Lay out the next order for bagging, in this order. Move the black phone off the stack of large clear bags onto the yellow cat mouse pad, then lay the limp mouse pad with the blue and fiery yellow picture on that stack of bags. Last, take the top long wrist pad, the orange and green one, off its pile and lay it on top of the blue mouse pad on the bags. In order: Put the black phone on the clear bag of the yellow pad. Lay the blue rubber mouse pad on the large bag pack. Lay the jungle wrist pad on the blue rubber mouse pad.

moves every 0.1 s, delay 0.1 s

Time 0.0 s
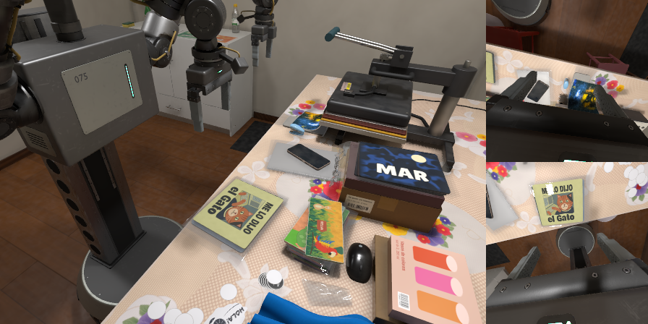C537 R483580400500600500455500411110e419489378 L518584522500600500546500589110e462497549

hold
R494500495500501500500 L500504501501505498500e501506507
R486500487500503500500 L501510502503513494500e501512515
R476499476500506500500e484492473 L502518503505523490500e499515520
R467499467500509500500e479492460 L502524503506531486500e496516521
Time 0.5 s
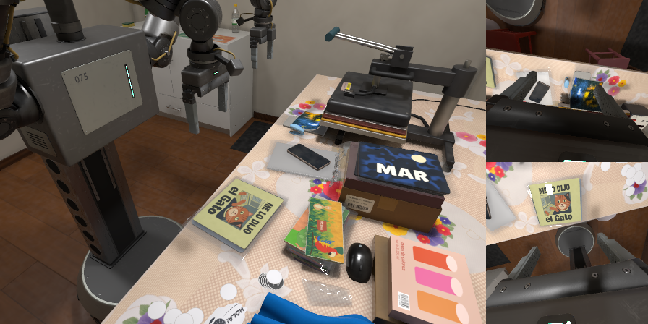C537 R479580395500600500451500413110e416487373 L519588523507600503558494581110e462501554

R460500461500510500500e476496448 L503527501507537483500
R459500459500510500500e475500444 L504527500508538482500
R459500460500509500500e474504443 L506526499508538482500
R460500460500510501500e472506446 L507525498508538483500
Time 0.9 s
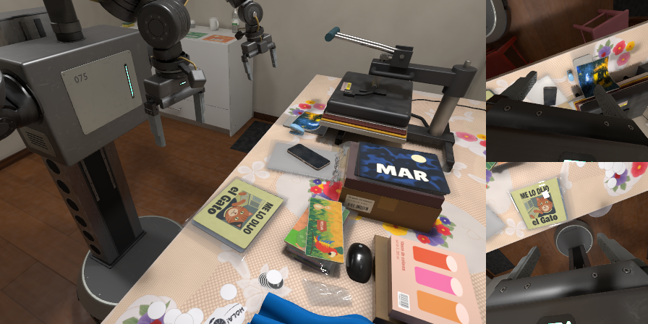C537 R465580382501600500441501419110e409486358 L520597523528596504584474548110e461506561

R460500461500510501500e470510448 L507524496508539483500e494534529
R459500460500510501500e468513449 L507523494508539483500e492541532
R459500460499510500500e465514453 L507522492508538483500e489549534
R458500459499510500500e463517454 L507521490508538482500e485553533
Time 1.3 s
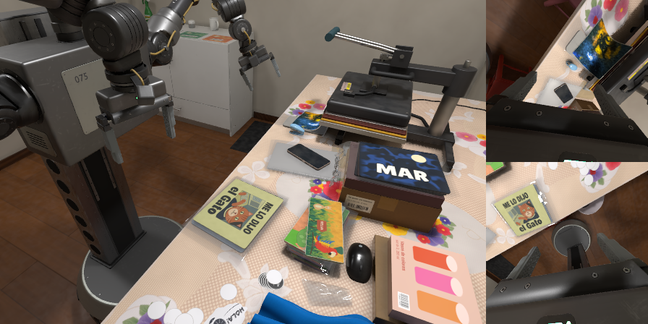C537 R450580367500600501431501427110e397490337 L523606522549587493587451498110e459520572

R460500461500510501500e462520457 L508520489508538482500e482546527
R459500460500510501500e461524458 L508520488508539483500e481536521
R460500460500510501500e458522465 L509523484510539488500
R459500459499510501500 L511530480514539495497
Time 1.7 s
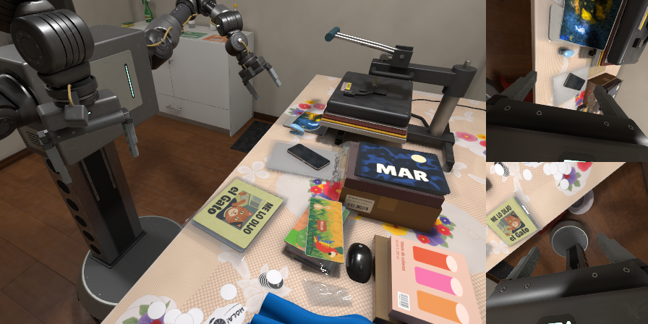C537 R434580352500600500422501437110e382497319 L526614517559576473561436453110e453538583

R460500460499510501500 L514534474517539501500
R461500461500510501500 L517534470519539504495
R465500465500509501500 L520531466519538505500
R470500471500508500500 L522527464518537504500e569594459
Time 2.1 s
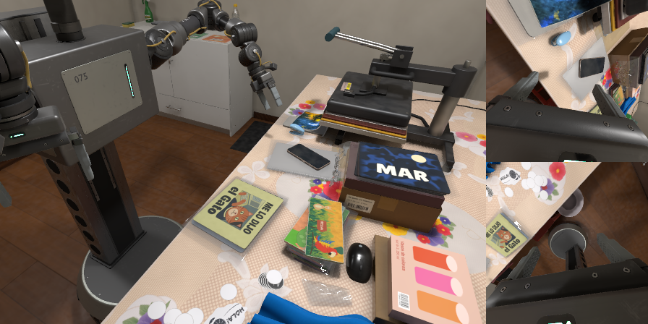C537 R418580336500600501415500448110e364506309 L532626507541584464526451417105e465554582

R481499481 L521521465516533504500e564574449
R491499491 L519515469514528503500e554535450
R498499497499501501500 L516511473512523502500e542502459
R499500500 L516510476511521502497e536485464
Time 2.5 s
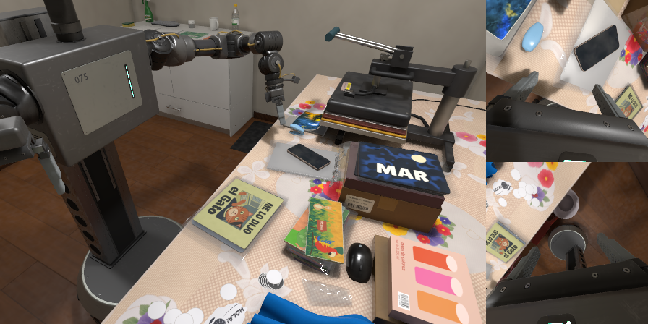C537 R412580330501600500412501453110e353512305 L540634494522592468490470405105e489581566

L519512472513525502500e539481455
L523514466515530503496e544475441
L527516460517535503500e546472426
L529517459518536503500e540471416
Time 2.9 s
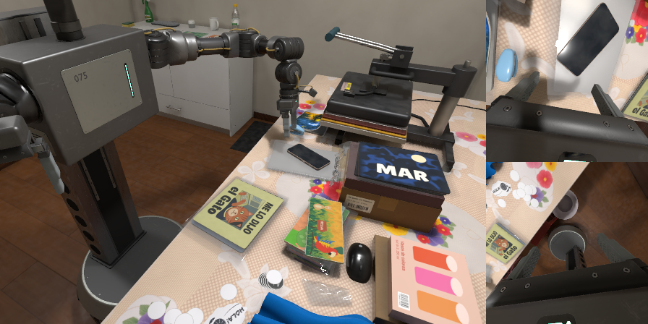C537 R411580330500600500412500453110e354511306 L548640482509597479457485411101e504575548

L527514463517533503500e532473414
L522511469514528502500e521475422
L515507481509519501500e511485448
L507503492e504494476
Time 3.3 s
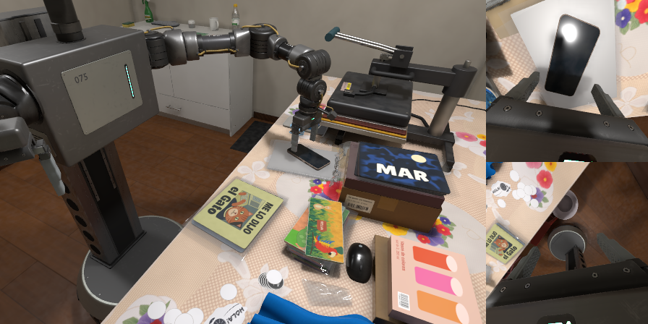C537 R412580330500600500412500453110e354511306 L557644468500600498424499435101e517564516

Re498500502 Le501499494
hold
hold
hold
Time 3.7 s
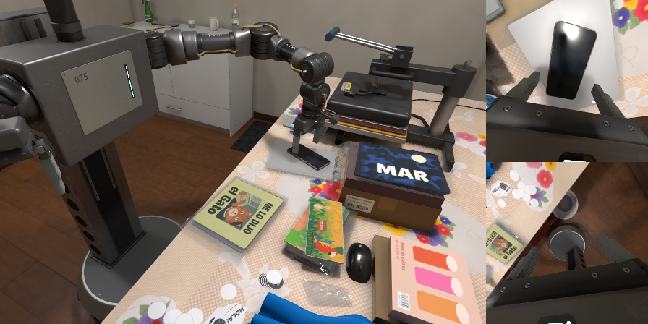C537 R412580330500600500412500453110e354511306 L558645467500600500421500438101e518562510

hold
L500502500
L502506501501501500500
L503512501
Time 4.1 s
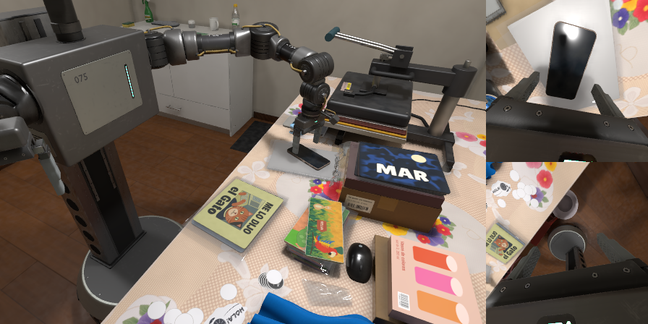C537 R412580330500600500412500453110e354511306 L558645467500600500421500438101e518562510

L503517500e501502494
L502519499e501499494
L501516500e501499496
L500512500e501502499
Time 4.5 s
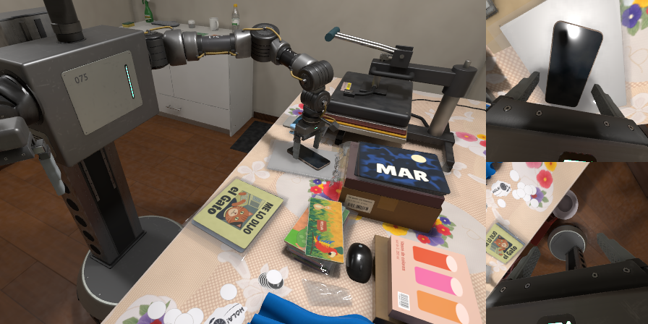C537 R412580330500600500412500453110e354511306 L560652467500600501421500439101e519563507

L500508501e500502499
hold
hold
L500500500500501500490
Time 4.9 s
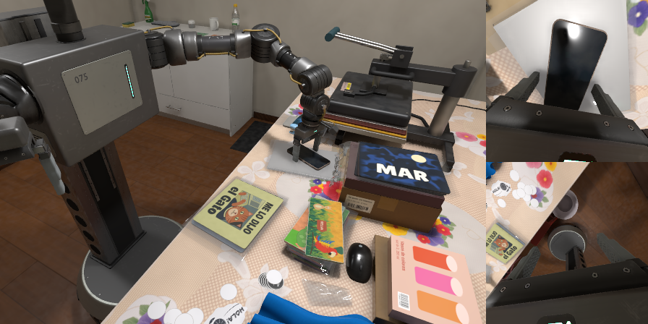C537 R412580330500600500412500453110e354511306 L560654467500600500421500439101e519564506

L500500500500501500466
hold
hold
hold
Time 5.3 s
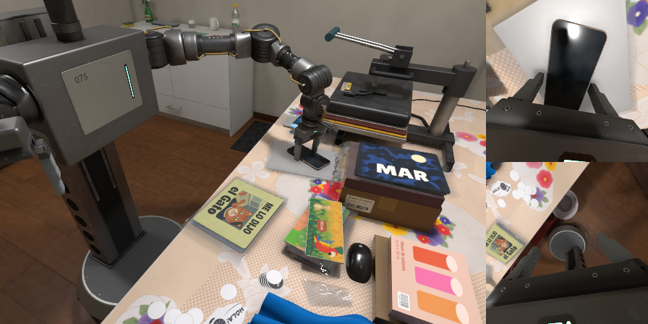C537 R412580330500600500412500453110e354511306 L560654467500600500420500440079e519564506

hold
hold
hold
L497490500
L493482498500499499500e498485507
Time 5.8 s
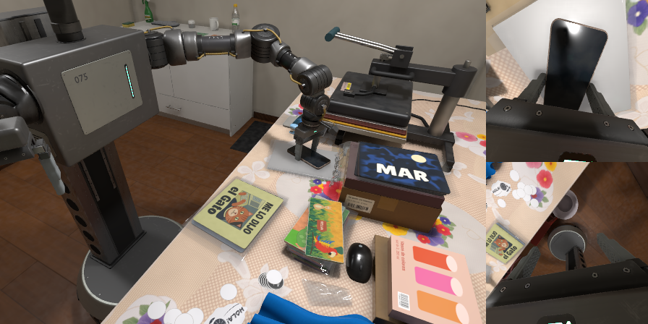C537 R412580330500600500412500453110e354511306 L559654467500600501420500440077e519563507

L482478486500498499500e498479504
L470481472500496500500e499480495
L461487460500495500500e500483486
L458495456500494501500e501492480
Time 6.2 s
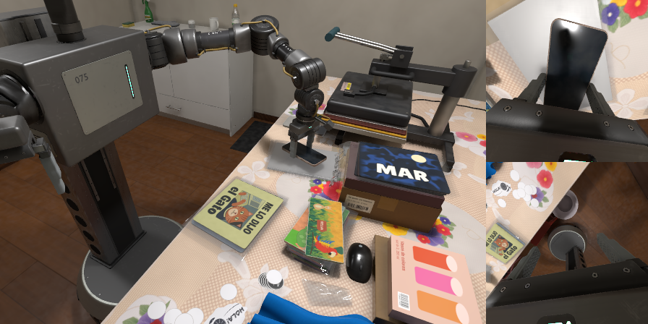C537 R412580330500600500412500453110e354511306 L552647461501600501423501437077e518557507

L457499455500494501500e501498476
L459498455499494500500e500495472
L459498455499494500500e499493468
L458497455499494500500e498494465
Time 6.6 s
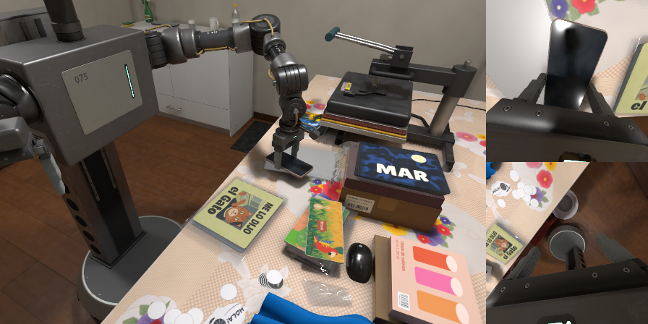C537 R412580330500600500412500453110e354511306 L536647443501600500428501431077e518555498

L458498455500494500500e497498462
L458499455500494500500e495501458
L458498455500494500500e493500457
L458498455499494500500e489493454
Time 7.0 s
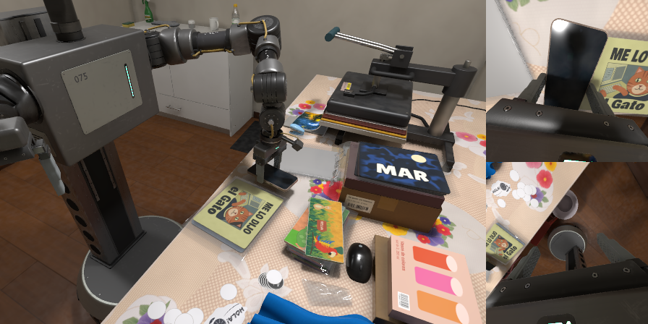C537 R412580330500600500412500453110e354510306 L519646426501600501434501425077e517553484

L458498455499494500500e486492452
L459499455500494500500
L460504458500494500500
L464509462499494500500
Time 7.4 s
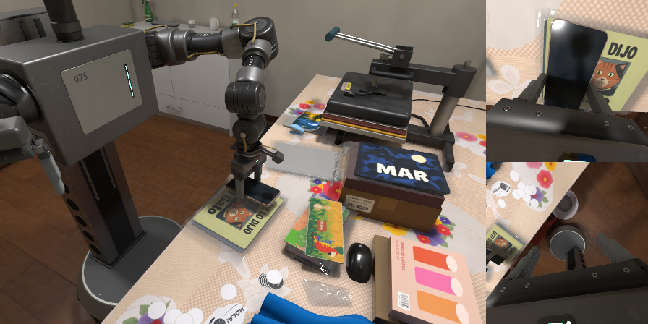C537 R412580330500600500412500453110e354510306 L503646408501600501440501420077e512552466

L477516475
L489519488
L498516497
L500510500
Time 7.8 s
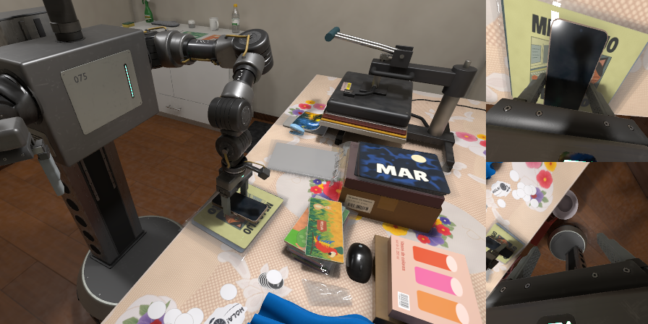C537 R412580330500600500412500453110e354510306 L495652400501600500444500417077e508557454

L500504500500500500500
hold
hold
hold
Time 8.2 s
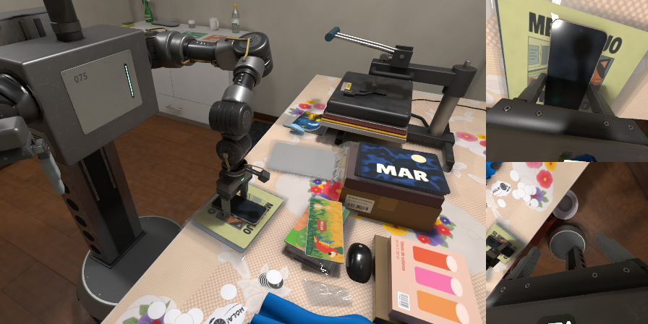C537 R412580330500600500412500453110e354510306 L495654400500600500444500417077e508559453

hold
L500499500
hold
hold
hold
L500500500500500500515
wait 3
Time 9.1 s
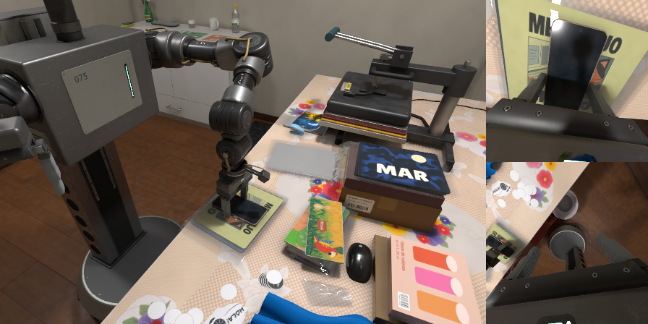C537 R412580330500600500412500453110e354510306 L495654399500600500444500417085e508559453

hold
hold
L500491501
L501481503500500500497
L508471512500499497500e502471512
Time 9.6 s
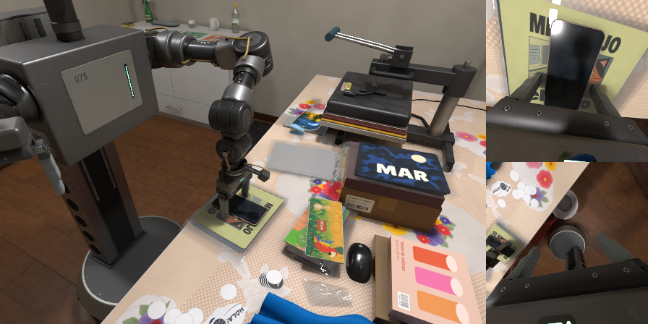C537 R412580330500600500412500453110e354510306 L495651400500600500444500417092e508557454

L516469524500498494494e503462520
L524477538500498490500
L529488546499498488496
L533495551499497487500
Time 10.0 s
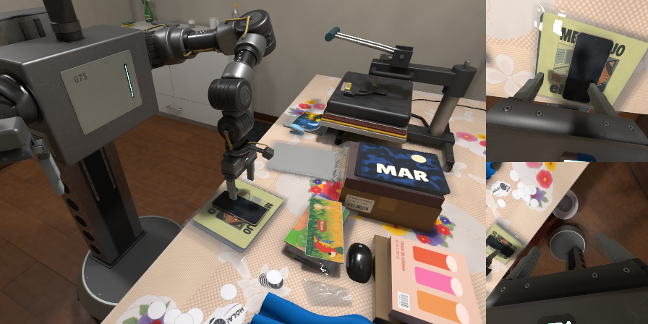C537 R411580330500600500412500453110e354510306 L501642410510600500446505416082e509547461

L533496551499497487496
L533496551500497487500e508491539
L532495551500497487496e506491538
L532495551500497487500
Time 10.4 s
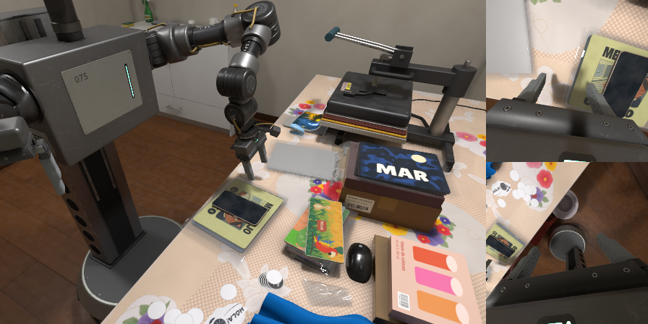C537 R412580330500600500412500453110e354511306 L514640429527596499451513414074e514543477

L533495551500497487496
L533496551500497487500
L533495551500497487496
L532495551500497486500e500501544
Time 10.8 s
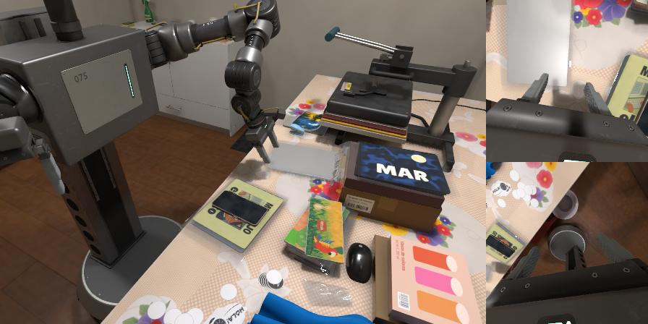C537 R412580330500600500412500453110e354510306 L527639449543590500457520412066e516542493

L532494551499497486496e497502544
L532494551499497486500
L532494552499496487496
L532494552500496487500
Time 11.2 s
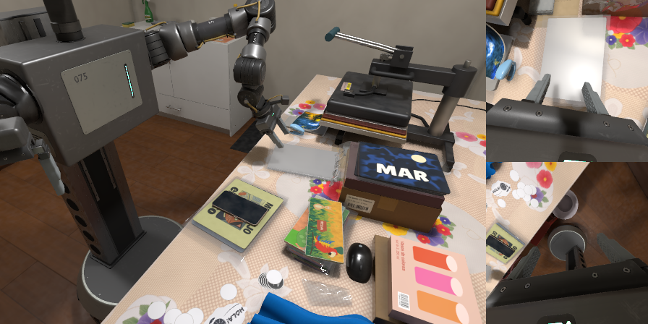C537 R412580330500600500412500453110e354510306 L540636469559581501465526410058e515543511

L532494551500497487496
L532494551500497486500e480526566
L531495550499497486496e473536571
L531495551499497486500e465541573
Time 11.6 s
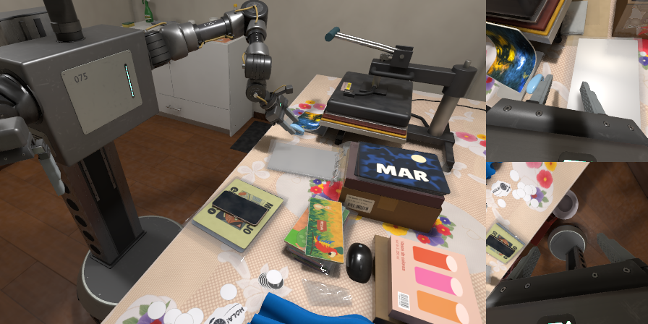C537 R412580330500600500412500453110e354510306 L552634488572570503474531409050e510550534

L531494551499497487500
L526494545500498489500
L520494534500498491500
L512496518499499494500
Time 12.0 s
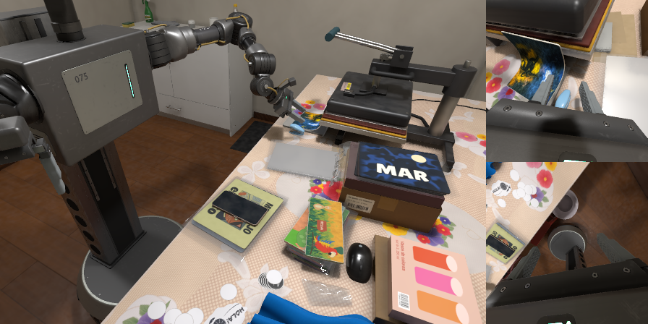C537 R412580330500600500412500453110e354511306 L563632507581558506483534408050e496563560

L505498505499500497497
L501499499
hold
hold
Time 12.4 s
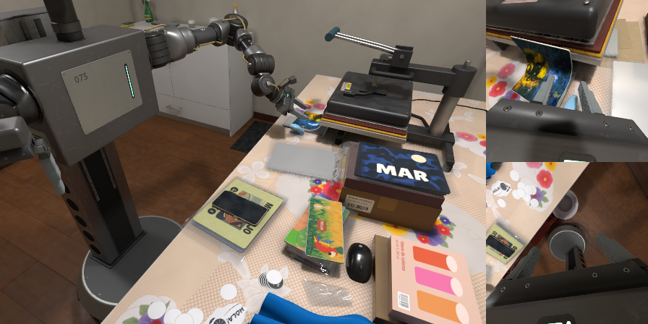C537 R412580330500600500412500453110e354511306 L565632510584555506484534407047e491565565

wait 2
L504503498500497498500
L509506498501492496500
L514511496502487493500
L518512495502485492500
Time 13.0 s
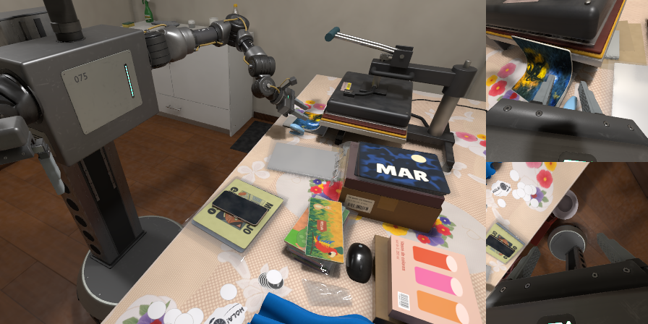C537 R411580330500600500412500453110e354511306 L566633510584553510489535407047e494565562

L520513495502485492500
L521513498501488493500
L521513502501492496500
L522513507
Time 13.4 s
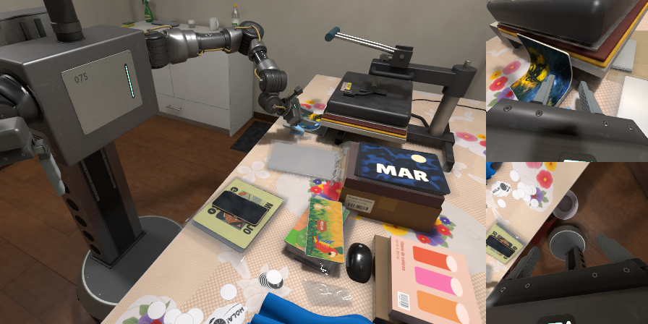C537 R412580330500600500412500453110e354510306 L575638508586543528511536408047e508570542

L522512508
L521511508
L518509506
L514507505e500501501
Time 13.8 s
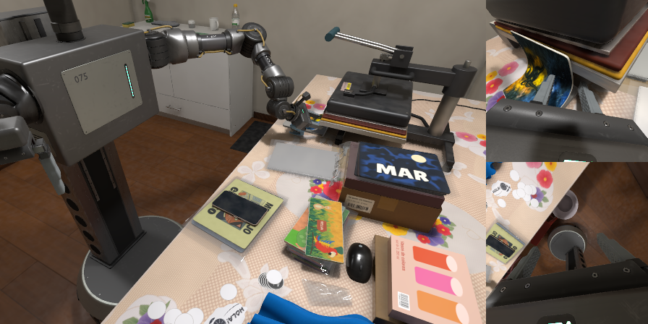C537 R412580330500600500412500453110e354511306 L582642510585543530514537408047e509569541

L508504503
hold
hold
L500499499500500499460
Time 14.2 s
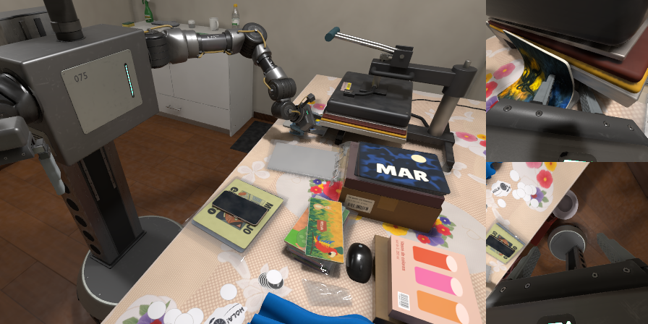C537 R412580330500600500412500453110e354510306 L586644512586543530513537408047e509570541

L500500499500500499460
L500500500500500500460
L500500500500500500466
hold
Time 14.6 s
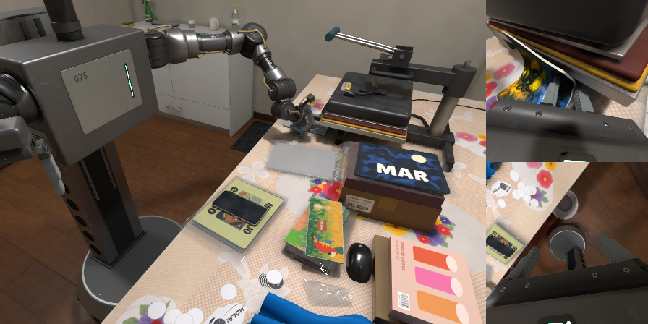C537 R412580330500600500412500453110e354510306 L586644512586542530514537408013e509570541

hold
hold
hold
hold
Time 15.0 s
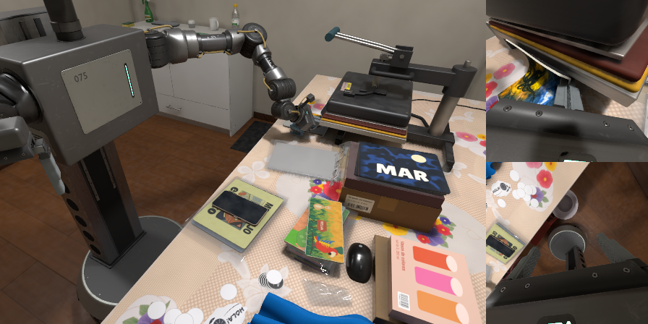C537 R412580330500600500412500453110e354510306 L586644512586542530514537408003e509570541

hold
L494497501502502505500
L488493503504505510500
L482487504508508516500
L479483505512512520500
